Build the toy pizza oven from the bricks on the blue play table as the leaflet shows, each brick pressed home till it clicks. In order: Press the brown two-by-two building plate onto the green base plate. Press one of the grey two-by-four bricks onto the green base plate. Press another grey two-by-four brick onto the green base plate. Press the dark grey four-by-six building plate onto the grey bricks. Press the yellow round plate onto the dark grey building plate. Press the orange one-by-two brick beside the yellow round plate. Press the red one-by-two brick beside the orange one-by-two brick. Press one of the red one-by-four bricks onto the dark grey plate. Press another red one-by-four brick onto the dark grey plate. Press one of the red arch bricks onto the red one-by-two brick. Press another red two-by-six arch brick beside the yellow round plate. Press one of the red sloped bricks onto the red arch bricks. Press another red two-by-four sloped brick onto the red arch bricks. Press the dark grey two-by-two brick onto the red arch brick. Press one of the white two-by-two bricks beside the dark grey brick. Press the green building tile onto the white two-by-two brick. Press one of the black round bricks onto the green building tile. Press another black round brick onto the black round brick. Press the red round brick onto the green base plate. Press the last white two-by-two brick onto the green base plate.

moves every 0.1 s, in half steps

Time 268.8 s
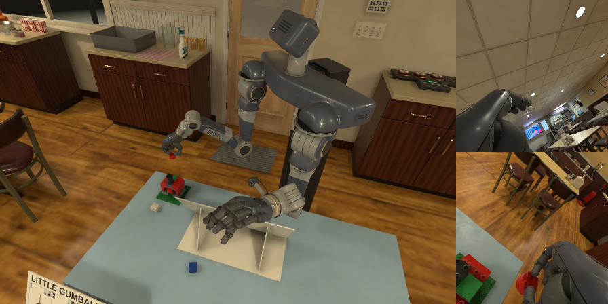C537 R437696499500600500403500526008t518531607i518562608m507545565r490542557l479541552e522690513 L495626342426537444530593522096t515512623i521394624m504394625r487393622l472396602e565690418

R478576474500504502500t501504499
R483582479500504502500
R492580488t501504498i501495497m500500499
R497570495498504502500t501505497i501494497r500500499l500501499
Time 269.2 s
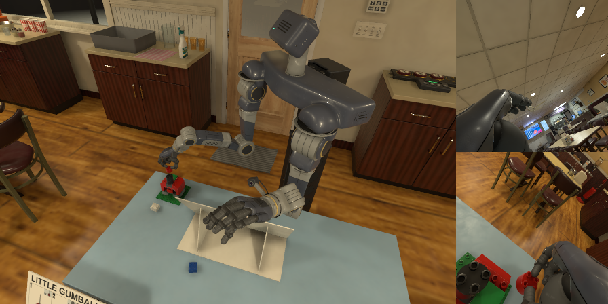C537 R432713494500600500404500528008t518531607i518562608m507545565r490542557l479541552e525690515 L495626342426538444530593522096t515512623i521394624m504394625r487393622l472396602e565690418

R500554498t501506497i501493497
R502536500t500507497m500500499r500501499
R502518500t500504498i501495498
Rt500503498i501496498
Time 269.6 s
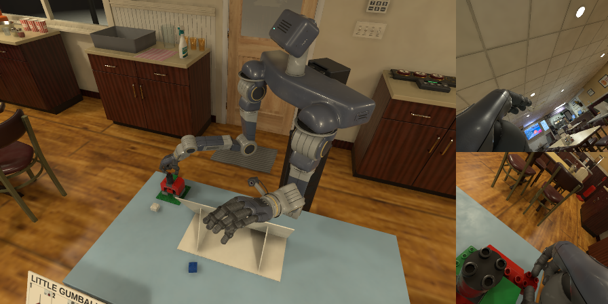C537 R431723493500600499405500530008t518530607i518562608m507545563r490543556l478542551e528690516 L495626342426537444530593522096t515512623i521394624m504394625r487393622l472396602e565690418

Rm500500501r500500501l500500501
R502498502l500499501
Rr500499501
R498500498502498498500
R497504493503496496500
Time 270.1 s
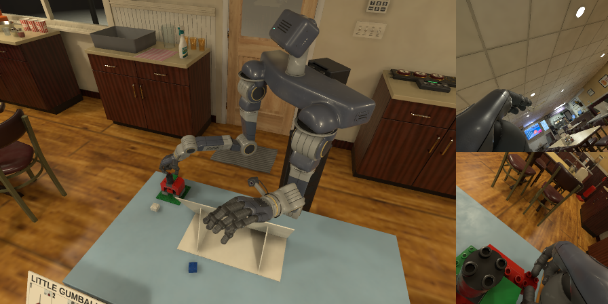C537 R431723494500600500405500530008t519531607i518562608m507545564r490543558l478541552e527690516 L495626342426537444530593522096t515512623i521394624m504394625r487393622l472396602e565690418

R499514496502498498500
R500522498
R502524500
R500524500
